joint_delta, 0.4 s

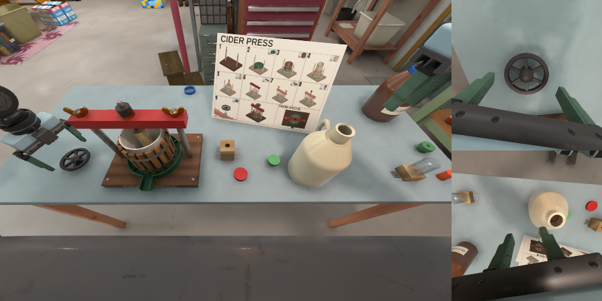R joints 147 64 -94 108 108 -105 28, 452 -347 1050, 0 0 -100, -30 95 0, 46. L joints -43 106 59 91 94 -75 -95, 480 518 824, -1 0 -100, 94 -34 -1, 110. Torso joints 361. Base. Head 0 56. Camera 201 0 1249, 56 0 -83, 0 -100 0

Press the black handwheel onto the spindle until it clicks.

L459518475477502565493500 B500500500 E499500
